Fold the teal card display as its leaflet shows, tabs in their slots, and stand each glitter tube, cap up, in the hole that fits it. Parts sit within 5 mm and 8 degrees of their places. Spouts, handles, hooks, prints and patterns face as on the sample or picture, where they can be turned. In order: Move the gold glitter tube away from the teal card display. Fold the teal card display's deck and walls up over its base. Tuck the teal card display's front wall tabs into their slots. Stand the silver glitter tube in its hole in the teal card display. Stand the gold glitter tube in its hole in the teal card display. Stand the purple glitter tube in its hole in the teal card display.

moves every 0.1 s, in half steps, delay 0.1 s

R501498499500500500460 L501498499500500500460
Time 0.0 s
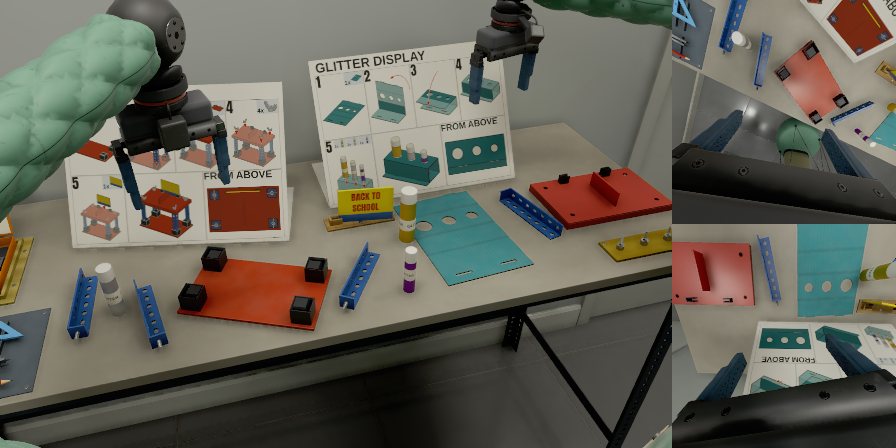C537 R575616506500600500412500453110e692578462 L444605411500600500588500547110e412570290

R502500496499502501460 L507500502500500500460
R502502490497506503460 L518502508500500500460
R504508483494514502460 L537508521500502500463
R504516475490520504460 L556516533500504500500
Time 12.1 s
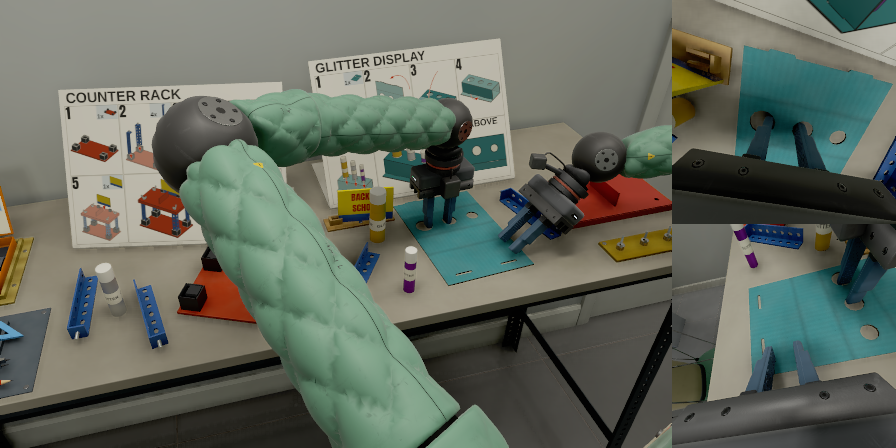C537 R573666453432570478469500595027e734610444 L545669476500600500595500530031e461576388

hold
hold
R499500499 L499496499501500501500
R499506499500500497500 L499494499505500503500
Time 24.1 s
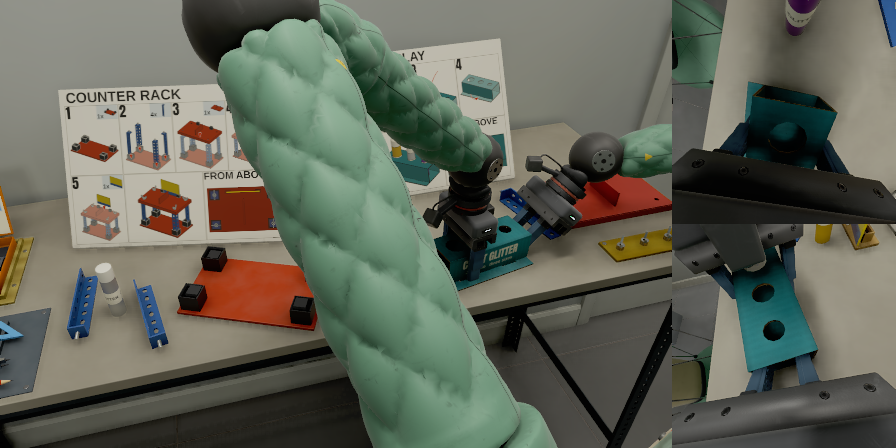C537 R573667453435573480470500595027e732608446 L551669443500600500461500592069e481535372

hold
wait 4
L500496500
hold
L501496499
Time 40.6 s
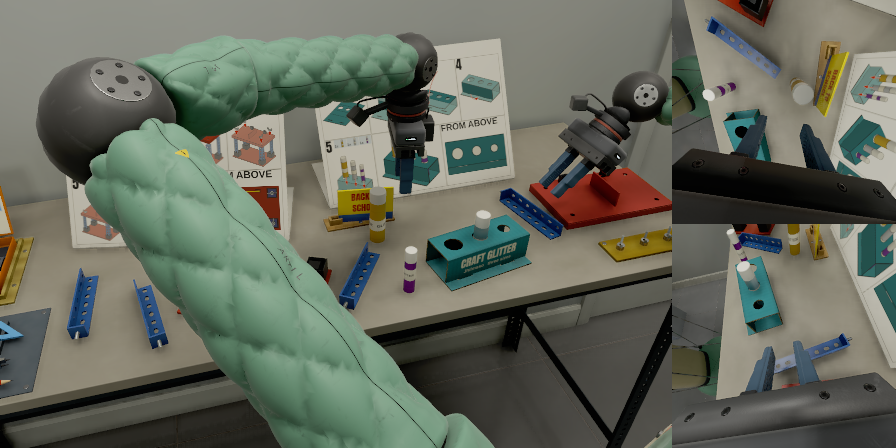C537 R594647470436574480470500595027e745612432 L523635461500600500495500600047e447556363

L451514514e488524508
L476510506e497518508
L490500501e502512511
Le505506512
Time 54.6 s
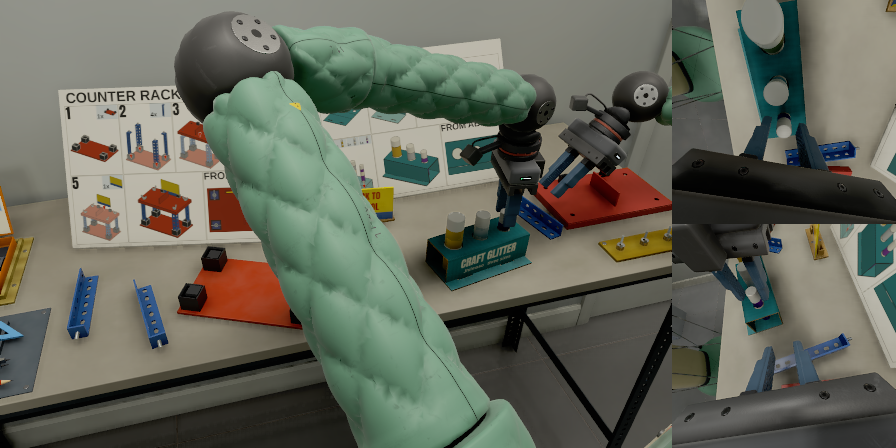C537 R594647470436574480470500595027e745612432 L570648453500600500496500600035e473552383

L499404496e507472481
L499400499e510468481
L500410497
L500436497
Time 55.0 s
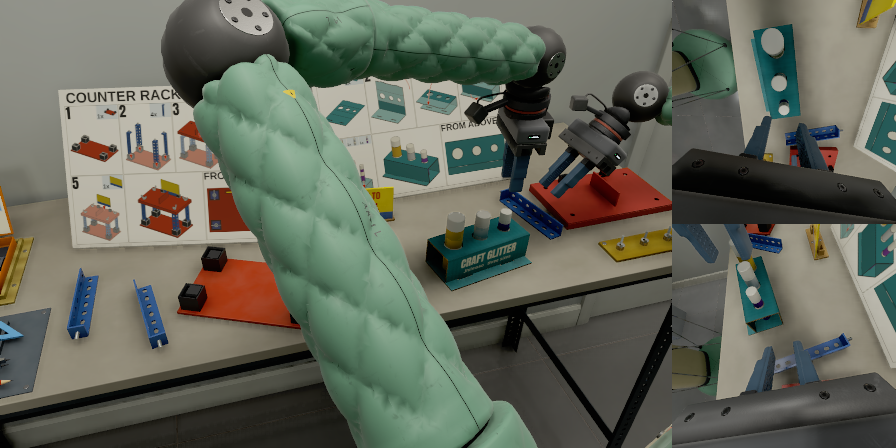C537 R594647470436574480470500595027e745612432 L570629453500600500496500600035e473545377

L499462499
hold
hold
L499498496
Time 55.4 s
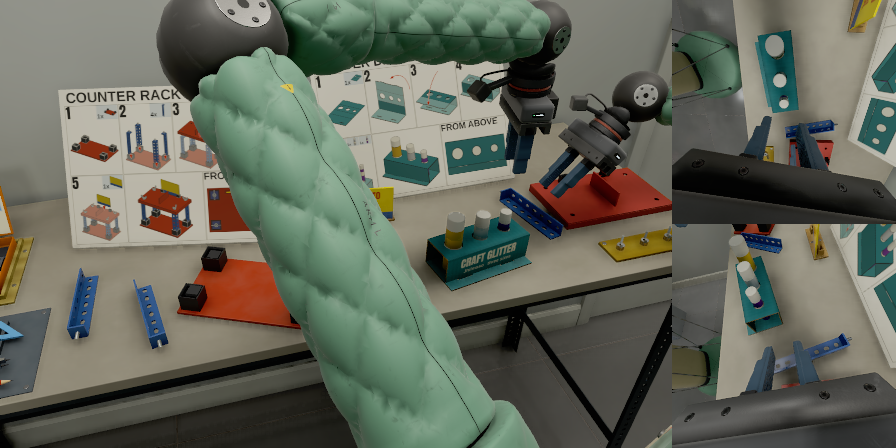C537 R594647470436574480470500595027e745612432 L570623453500600500496500600035e473543375

hold
hold
hold
hold
hold
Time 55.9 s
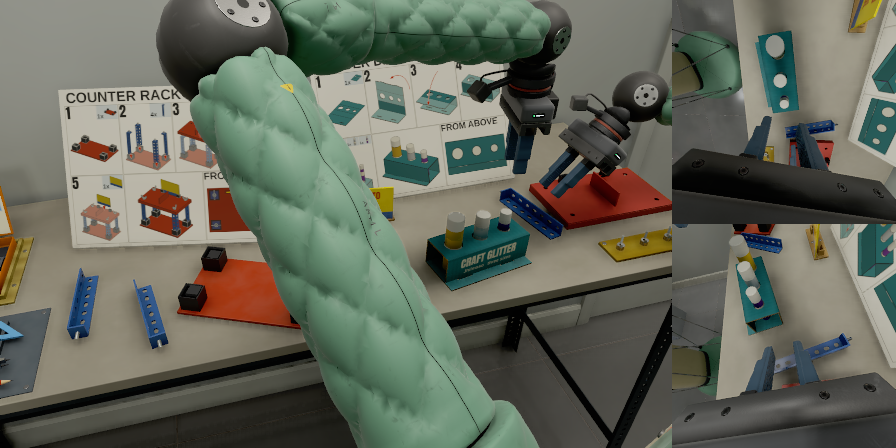C537 R594647470436574480470500595027e745612432 L570623453500600500496500600035e473543375

hold
hold
hold
hold
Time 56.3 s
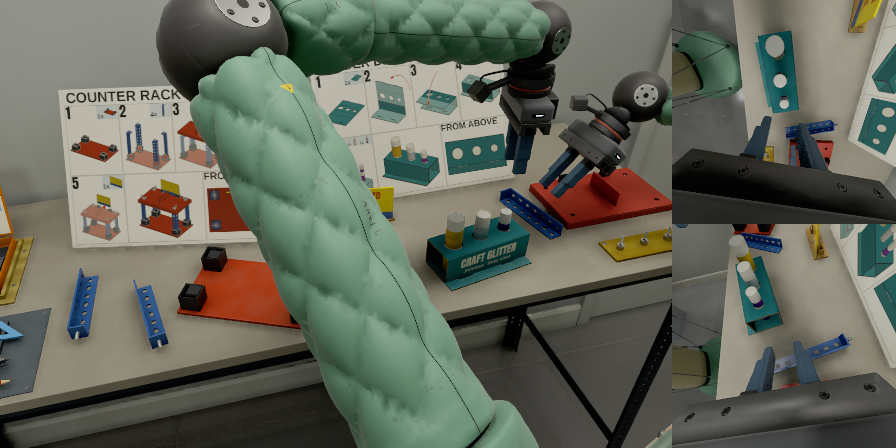C537 R594647470436574480470500595027e745612432 L570623453500600500496500600035e473543375

done
